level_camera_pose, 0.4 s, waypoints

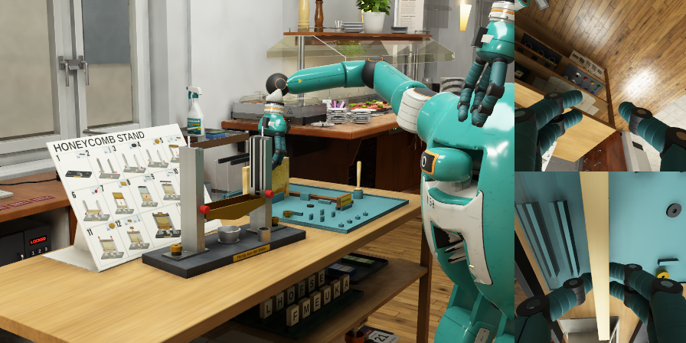R 29 354 1924, -14 97 -20, 81 -1 -58, 10, tips 0 -13 145, 12 13 146, -12 14 147. L 350 115 1058, -27 96 -2, -3 -3 -100, 38, tips 0 28 146, 12 -27 146, -12 -27 147. Base. Camera 480, 0 19 98, 100 0 0
R507588731486597480581499442010t500500500i500500500m500500500 L587529514473596498497497400038t500500500i500500500m500500500 B500500500

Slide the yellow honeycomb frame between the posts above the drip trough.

R509572728486597481581500441000t500521490i500485493m500482492 L587529514473596498497497400037
